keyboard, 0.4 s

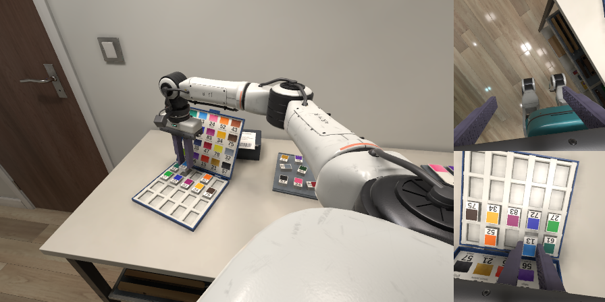R -139 427 542, 0 100 0, -88 0 47, 25. L -236 159 -45, 0 100 0, 57 0 82, 128. Base. Head -55 35. Camera 477, 0 57 82, 100 0 0

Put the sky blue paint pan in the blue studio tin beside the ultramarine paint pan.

R> f17 x5
